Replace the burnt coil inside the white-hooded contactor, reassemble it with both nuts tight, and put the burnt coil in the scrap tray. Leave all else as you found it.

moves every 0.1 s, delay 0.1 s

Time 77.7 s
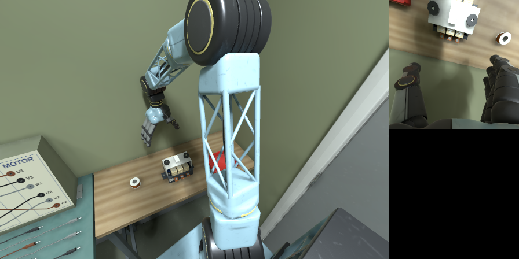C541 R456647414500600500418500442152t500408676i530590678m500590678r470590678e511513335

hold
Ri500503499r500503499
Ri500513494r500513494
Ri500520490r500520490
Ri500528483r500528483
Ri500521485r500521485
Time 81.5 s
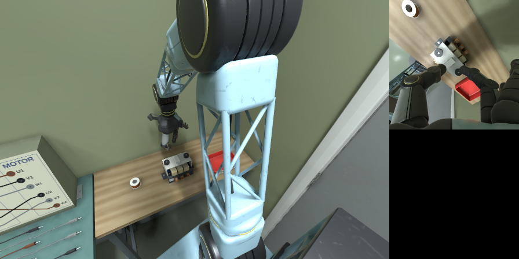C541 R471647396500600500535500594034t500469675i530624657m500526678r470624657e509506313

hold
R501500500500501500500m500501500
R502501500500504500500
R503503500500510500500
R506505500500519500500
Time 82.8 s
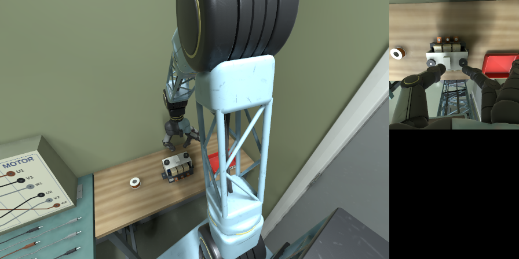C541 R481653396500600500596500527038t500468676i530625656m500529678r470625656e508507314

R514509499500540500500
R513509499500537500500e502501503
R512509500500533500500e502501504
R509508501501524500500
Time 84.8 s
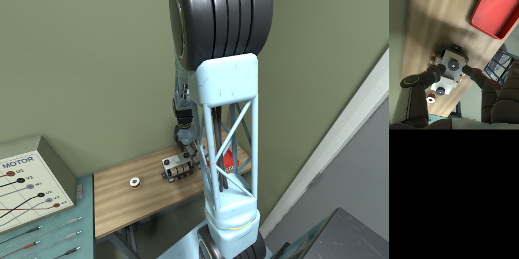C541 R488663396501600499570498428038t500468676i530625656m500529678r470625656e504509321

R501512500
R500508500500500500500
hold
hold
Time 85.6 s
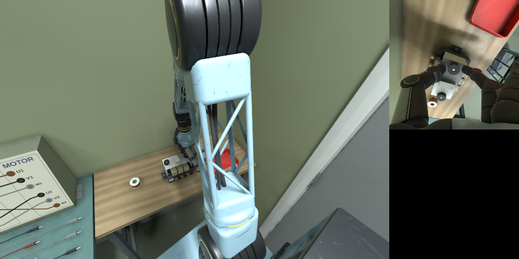C541 R488668396501600499568499426035t500469676i530625656m500528678r470625656e503510324

R500500500500498500500t500504500m500495500
R500500500500497500500t500504500m500499499
R500500500499491500500t500504500
R500500500500483500500t500506498i500498502m500488496r500498502
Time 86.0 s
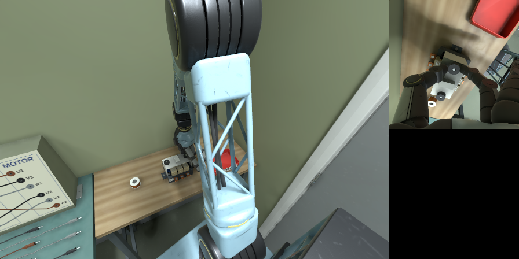C541 R488667396501600499569499428026t500474676i530625656m500523678r470625656e503510324

R500500500500478499500t500517493i500493506m500469487r500493506
R500500500500477499500t500528487i500493506m500454475r500493506
R499500500500478500500t500531485i500492506m500453473r500492506
R500500500500479500500t500529487i500492506m500455475r500492506
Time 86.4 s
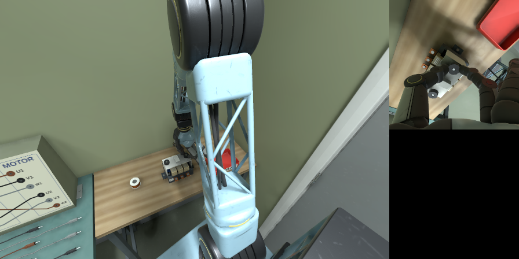C541 R488668396502600499586498449021t500476675i530620661m500521677r470620661e504510324

R500500500500486500500t500527487i500492506m500457476r500492506
Rt500526489i500492505m500459478r500492505
Rt500525489i500492505m500460479r500492505
Ri500492505r500492505
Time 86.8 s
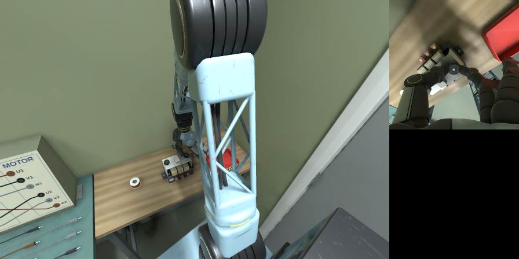C541 R488668396502600499594498467021t500476675i530611668m500520677r470611668e505510324

Rt500524489i500492505r500492505
R500500500500493500500t500524490i500492505m500461480r500492505
R500500500500480500500i500494503r500494503
R500500500500467500500
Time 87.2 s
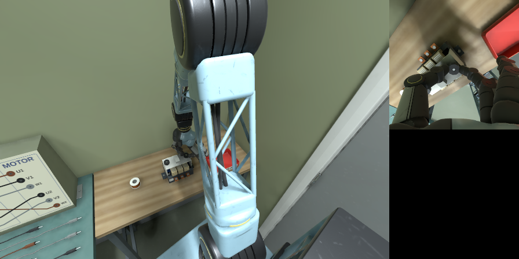C541 R488668396502600499595498470021t500476675i530601674m500520677r470601674e505510324

R499500500500458500500
R500500500500454500500i500498501r500498501
R500500500500453500500
R500500500500452500500
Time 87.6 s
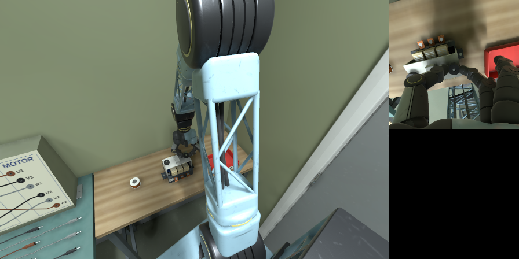C541 R488668396502600500597498522021t500476675i530597675m500520677r470597675e507510325

R500500500500453500500t500523490i500498500m500462481r500498500
R500500500500453500500e512499503
R500500500500453500500
R500500500500453500500
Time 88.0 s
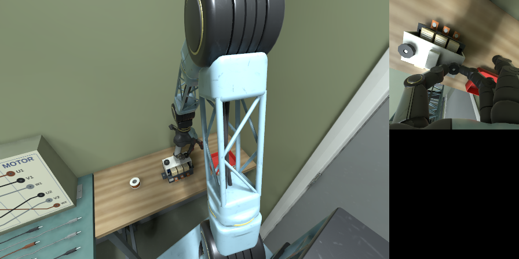C541 R488668396501600502563498577021t500476675i530594676m500521677r470594676e511509325

R500500499500453500500
R500500499500453500500
R500500500500452500500
R500500500500452500500
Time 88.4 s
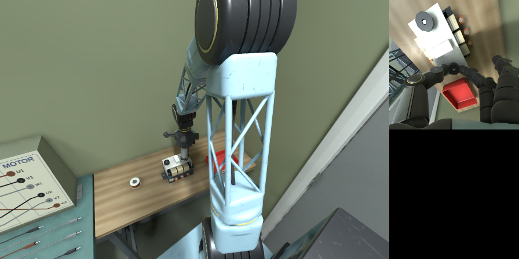C541 R488668396500600502503498600021t500476675i530594676m500520677r470594676e515509326

R500500500500453500500
R500500500500453499500
R500500500500453499500
R500500500499453500500
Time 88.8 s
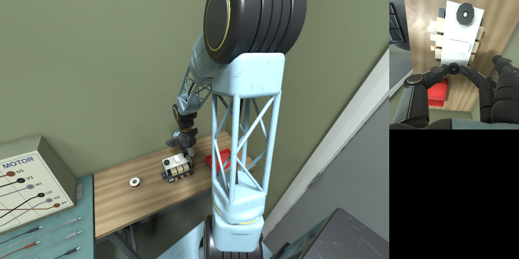C541 R488668396499600502441498580021t500476675i530594676m500520677r470594676e518510327

R500500500499457500500e514502506
R500500500500463500500
R500500500500473500500
R500500500500482500500
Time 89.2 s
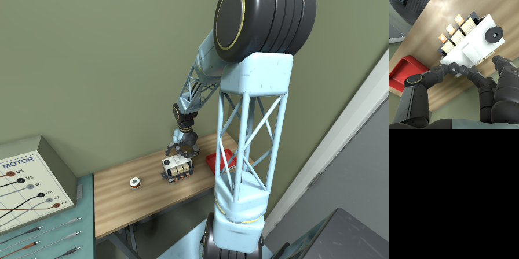C541 R488668396498600501406498533021t500476675i530594676m500520677r470594676e523510329

R500500500500491500500
hold
hold
Rt500521492m500466484
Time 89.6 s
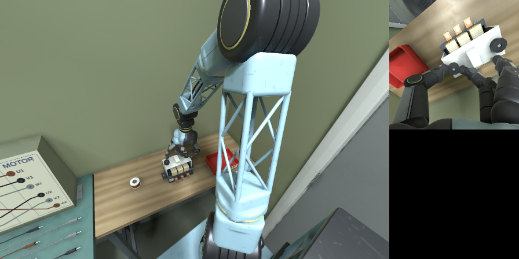C541 R488668396498600500401498516021t500476675i530594676m500520677r470594676e525511329

Rt500510497m500484495
Rt500499500m500499500
R500500500500502500500m500501500
R500499500500506500500
R500498500500512500500t500500499
R500498500500526500500t500498500i500502499m500501500r500502499
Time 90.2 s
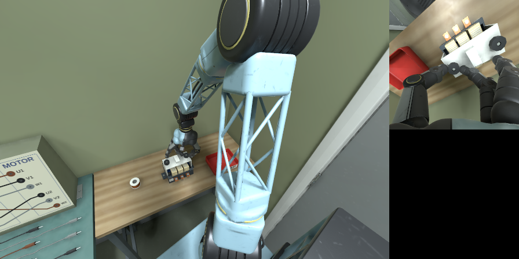C541 R488667396498600501402498522026t500474675i530594676m500523678r470594676e524510329

R500499500500539500500t500494500i500507497m500506500r500507497
R500499500500546500500t500493501i500518490m500507500r500518490
R500500499500547500500i500520488r500520488
R500500499500546500500t500498501i500519487r500519487
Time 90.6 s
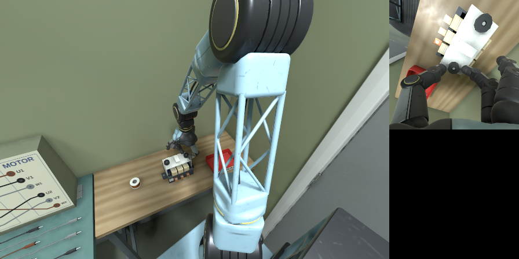C541 R488667396499600502427498568036t500469675i530606670m500528678r470606670e521510327

R500500500499546500500i500513490r500513490
R500499500500546500500t500501500i500507495m500499500r500507495
R500499500500546500500i500504497m500499500r500504497
R500498499500546500500i500503498r500503498
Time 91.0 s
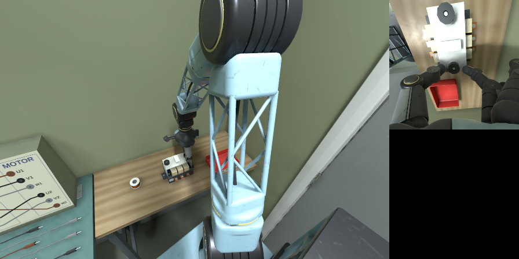C541 R488667396500600502483498599039t500468676i530622659m500530678r470622659e516509326

R500497500500546500500e495499497
R500497500500546500500
R499497500500546500500
R499499500500546500500
